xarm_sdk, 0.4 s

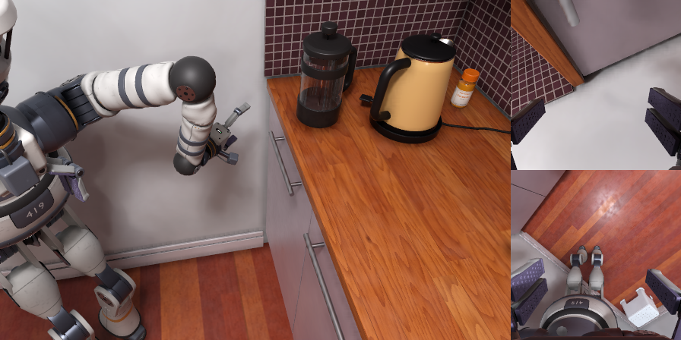R 339 -71 1091, 0 0 -100, 0 -100 0, 120. L 232 543 829, -3 100 -9, -39 -9 -91, 120. Camera 779 -182 1537, -40 58 -71, 83 56 0
right.set_servo_cartesian([338.5, -71.3, 1090.9, -180.0, 0.0, 0.0])
right.set_gripper_position(850)
left.set_servo_cartesian([232.5, 543.3, 828.8, -95.7, 23.2, -0.7])
left.set_gripper_position(850)

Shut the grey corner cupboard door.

finish()
